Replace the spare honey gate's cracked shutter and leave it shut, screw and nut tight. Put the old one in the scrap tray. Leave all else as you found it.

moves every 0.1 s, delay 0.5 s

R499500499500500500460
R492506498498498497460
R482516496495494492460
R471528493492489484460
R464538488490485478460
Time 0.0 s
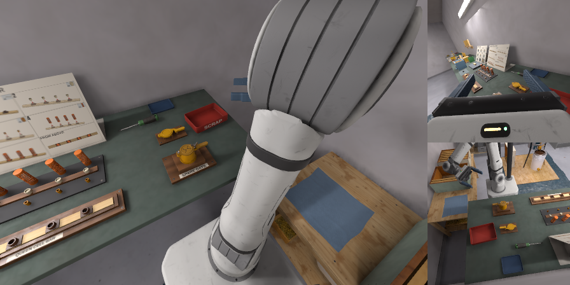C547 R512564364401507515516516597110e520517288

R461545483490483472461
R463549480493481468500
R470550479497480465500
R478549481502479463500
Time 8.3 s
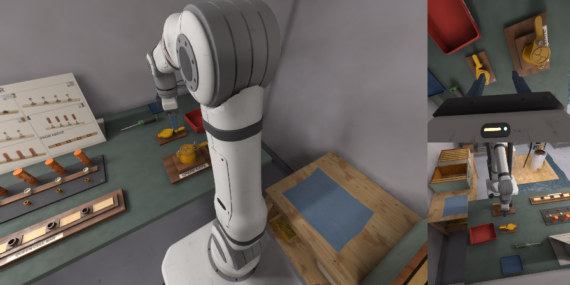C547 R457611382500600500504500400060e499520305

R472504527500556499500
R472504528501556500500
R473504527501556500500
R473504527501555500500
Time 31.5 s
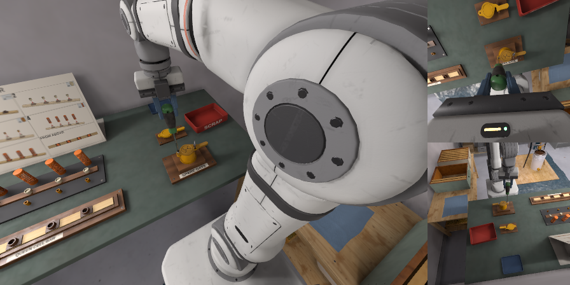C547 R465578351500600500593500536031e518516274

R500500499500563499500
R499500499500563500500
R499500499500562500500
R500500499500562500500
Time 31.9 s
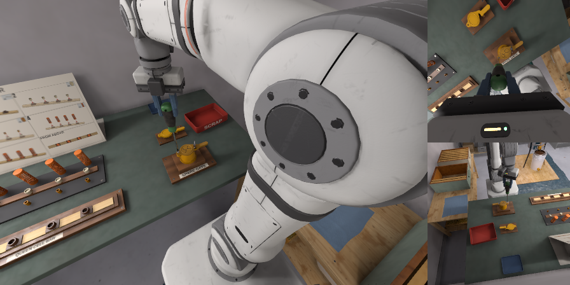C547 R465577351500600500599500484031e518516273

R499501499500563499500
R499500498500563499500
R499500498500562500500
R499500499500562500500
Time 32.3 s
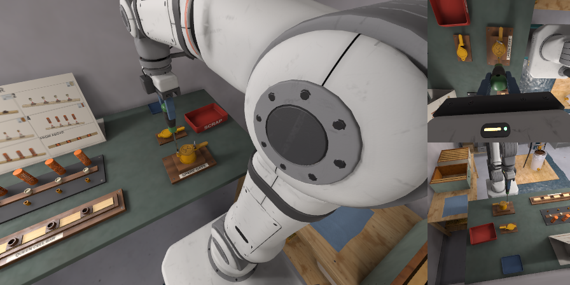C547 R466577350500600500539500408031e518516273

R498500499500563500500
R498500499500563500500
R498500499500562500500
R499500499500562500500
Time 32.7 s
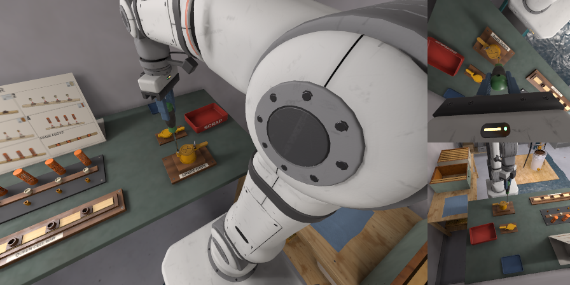C547 R466577350500600500463500407031e518516273

R498500499500563499500
R498501499500563499500
R498501500500562500500
R498501500500562500500
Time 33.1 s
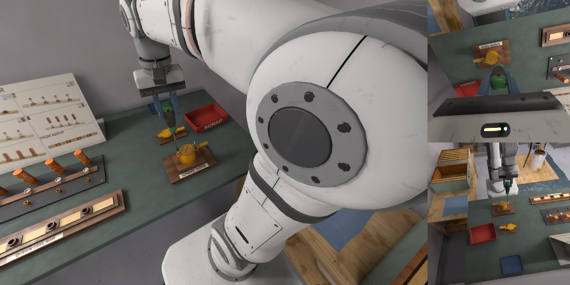C547 R466577350500600500402500481031e518516273

R499502500500559500500
R499504500500538500500
R499505500500515500500
R499504499
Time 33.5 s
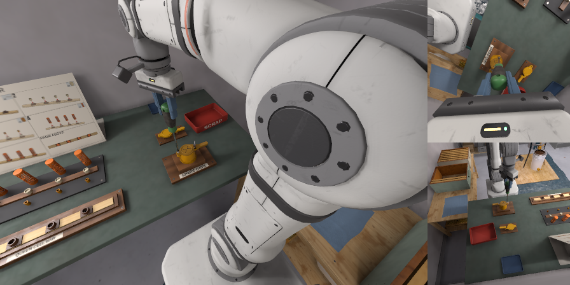C547 R465577350500600500417500556031e518516273

hold
hold
R499502499500475500500
R499502499500450500500
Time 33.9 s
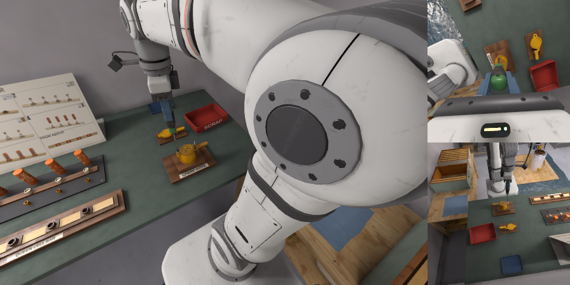C547 R465578350500600500479500598031e518516273

R499502499500438500500
R499502499500437500500
R499502499500436500500
R500502499500436500500
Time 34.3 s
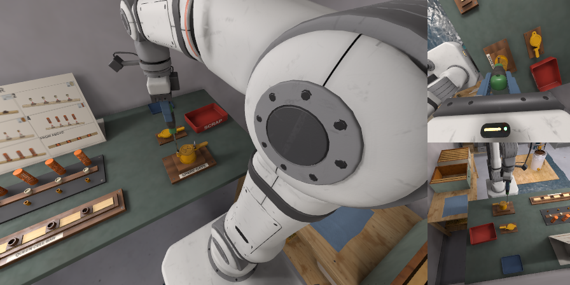C547 R465578350500600500470500595031e518516273

R500502500500436500500
R500502500500436500500
R499502500500436500500
R499502500500437500500
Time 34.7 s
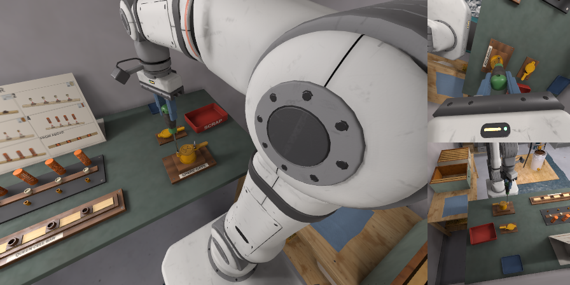C547 R465578350500600500412500548031e518516273

R499502500500437500500
R499502500500436501500
R499502500500436501500
R498502500500436500500
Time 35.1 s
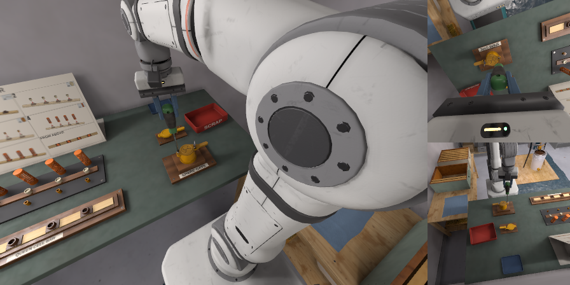C547 R466578350500600500408500461031e518516273

R498502500500436500500
R498502500499436500500
R498502500499436501500
R498502500499437501500
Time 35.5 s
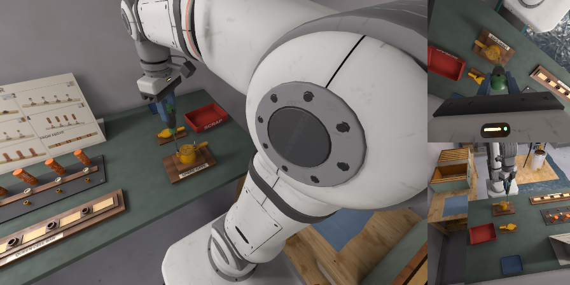C547 R466578350500600500473500404031e518516273

R498502499500437501500
R498502499500436500500
R498502499500436500500
R498502499499440500500
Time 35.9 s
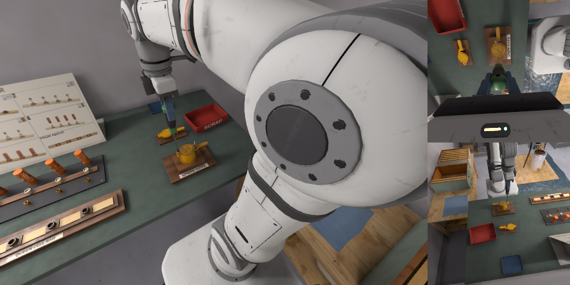C547 R466578351500600500567500426031e518516273

R498499499499461500500
R499496499500488500500
R499496499500521500500
R500498499500547500500
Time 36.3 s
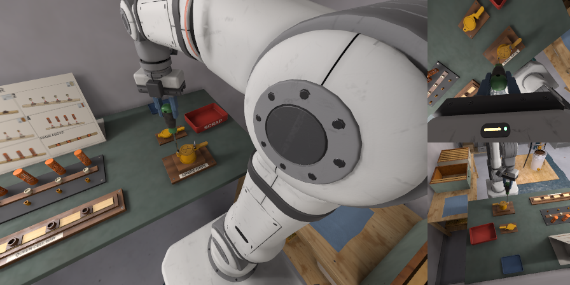C547 R465578351500600501600500494031e518516273

R500500500500560500500
R500500500500562500500
R500500499500562499500
R499500499500562499500
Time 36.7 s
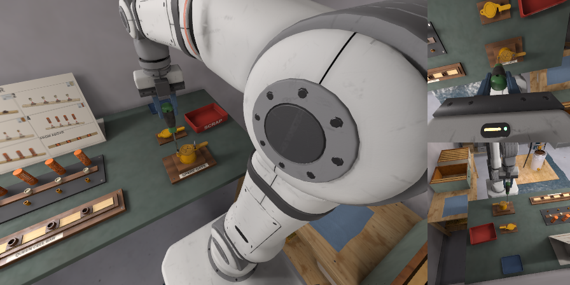C547 R465577351500600500594500534031e518516274

R499500499500563499500
R500500499500563500500
R500500498500562500500
R499500498500562500500
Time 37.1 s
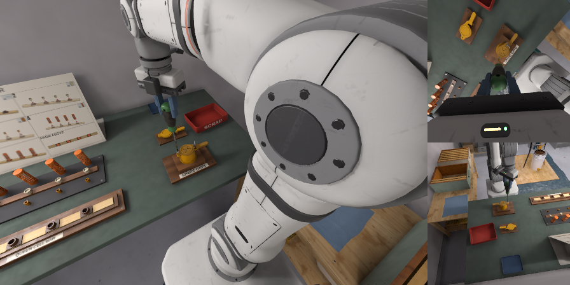C547 R465577351500600500588500453031e518516273

R498500498500562499500
R499501499500563499500
R499501499500563500500
R499500499500563500500
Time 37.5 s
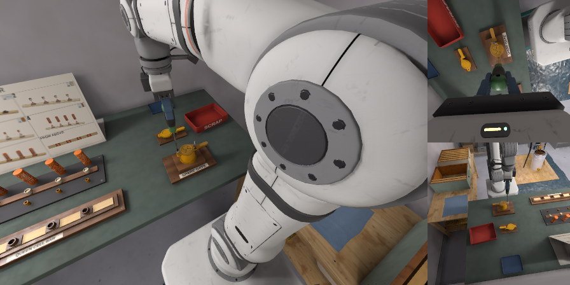C547 R466577350500600500518500402031e518516273

R498500499500562500500
R498500499500562500500
R498500499500563500500
R498500499500563499500
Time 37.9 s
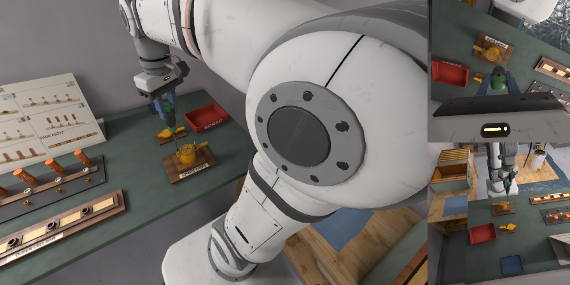C547 R466577350500600500435500424031e518516273

R498500500500562499500
R498501500500562500500
R499501500500563500500
R499502500500559500500
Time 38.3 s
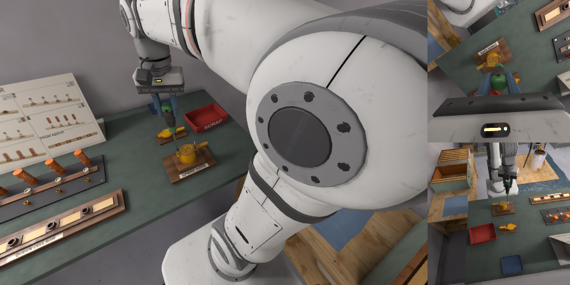C547 R465577350500600500401500515031e518516273

R498504500500538499500
R499505499
R499504499500502500500
R499503499500500500500
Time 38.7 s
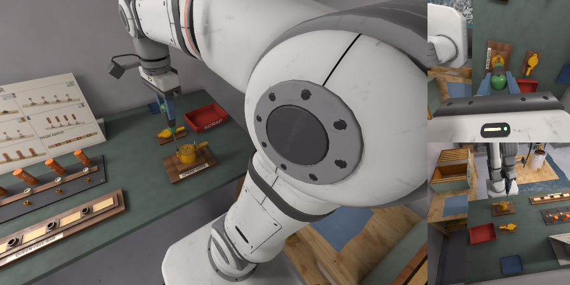C547 R465577350500600500449500586031e518516273

hold
hold
R499502499500475500500
R500502499500450500500
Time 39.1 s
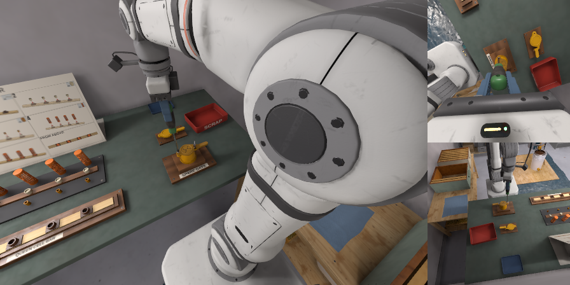C547 R465578350500600500481500598031e518516273

R500502499500438500500
R500502500500437500500
R500502500500436500500
R499502500500436500500
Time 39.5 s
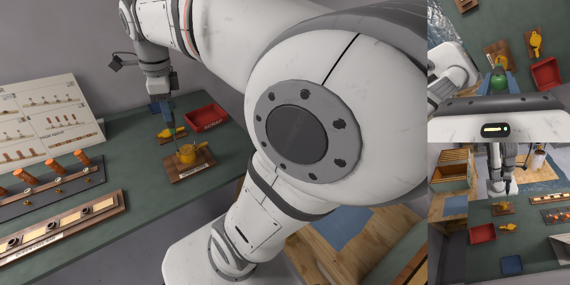C547 R465578350500600500479500598031e518516274

R499502500500436500500
R499502500500436500500
R500502500500436501500
R500502500500437501500
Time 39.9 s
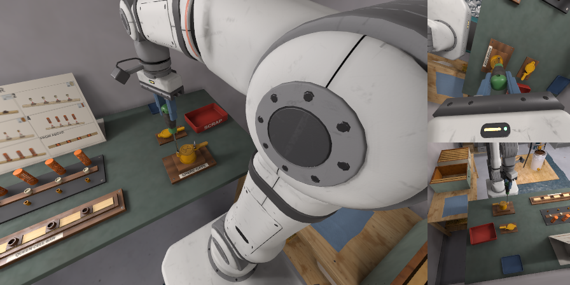C547 R465578350500600500407500537031e518516273

R499502500500437500500
R498502500500436500500
R498502500500436500500
R499502500500436501500
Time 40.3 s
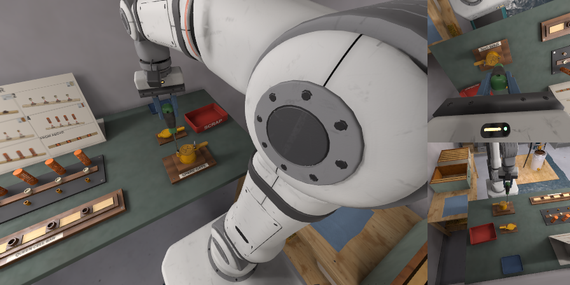C547 R466578350500600500413500451031e518516273

R499502500500436501500
R498502500500436501500
R498502500500436500500
R497502500500436500500
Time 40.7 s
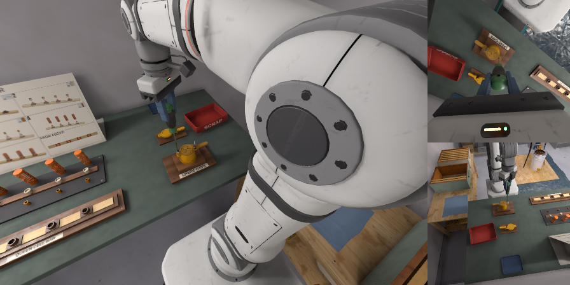C547 R466578350500600500473500404031e518516273

R498502500500437500500
R498502500500437500500
R498502499499436500500
R498502499500440500500
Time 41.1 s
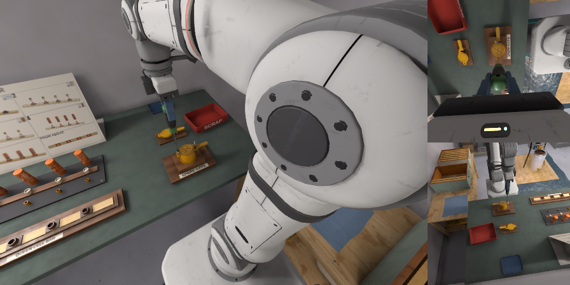C547 R466578351500600500567500426031e518516273

R498502499500461500500
R499502499500484500500
R499502500499496500500
hold
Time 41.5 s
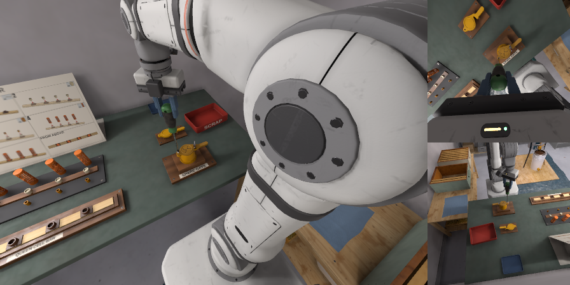C547 R465578351500600500600500494031e518516274

hold
R499491499
R496482500500503500500
R481484509500519500500
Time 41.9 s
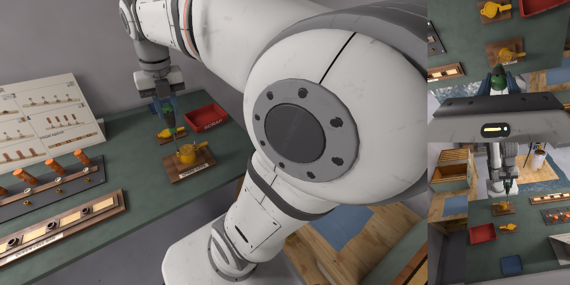C547 R465578351500600500592500538031e518516274

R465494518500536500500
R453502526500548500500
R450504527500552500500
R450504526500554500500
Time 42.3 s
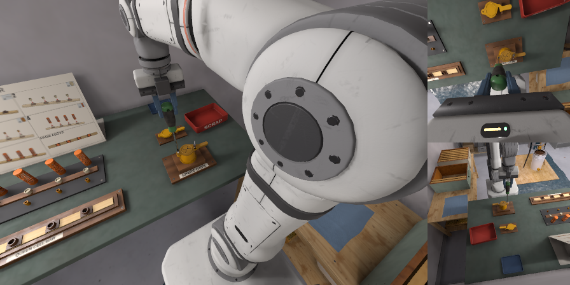C547 R465575351500600500592500538031e518516274

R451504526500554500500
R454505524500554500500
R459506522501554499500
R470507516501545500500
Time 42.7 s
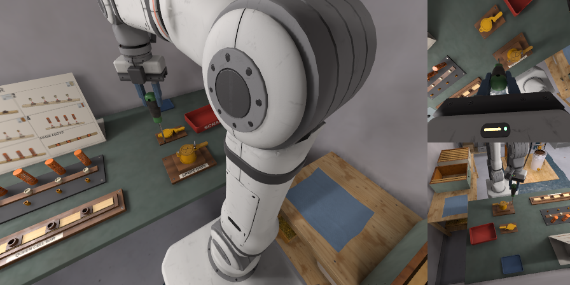C547 R451573359500600500599500486031e510516283

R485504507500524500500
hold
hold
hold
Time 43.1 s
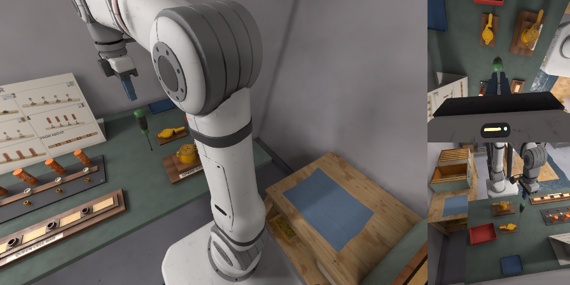C547 R431575369500600500561500421002e496520299

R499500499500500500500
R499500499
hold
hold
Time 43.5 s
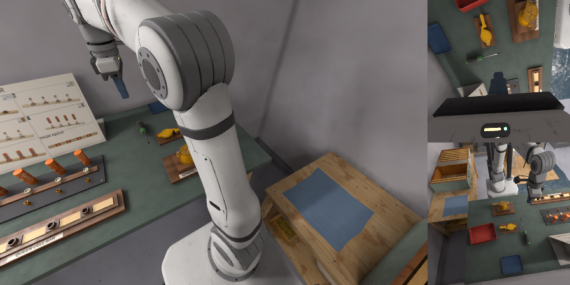C547 R426576372500600500534500406000e489522305

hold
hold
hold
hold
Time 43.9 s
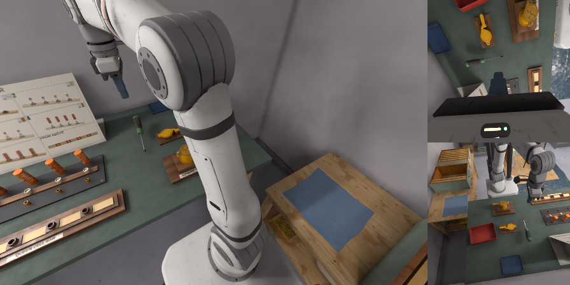C547 R426576372500600500534500406000e489522305

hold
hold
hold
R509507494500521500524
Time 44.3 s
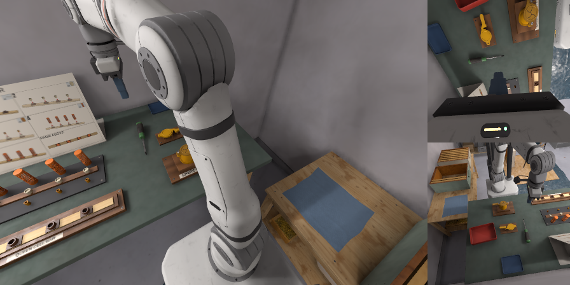C547 R426576372500600500535500406000e489522305

R518514489500542499500
R523517486501551499500
R523518486501551500500
R523518487500552500500
R523517486500552500500
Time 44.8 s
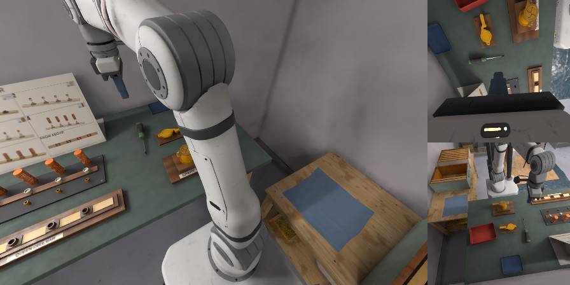C547 R426576372500600500533500405000e490522305

R522517486500552499500
R522517486500552499500
R523517487500552500500
R523518487500552500500
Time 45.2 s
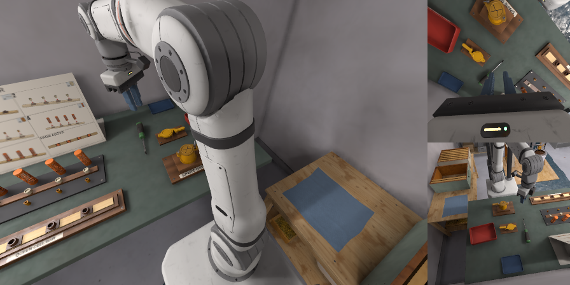C547 R436583367500600500462500407023e497519298

R523518486500552499500
R522517486500552499500
R522517486500552500500
R522518486500552500500
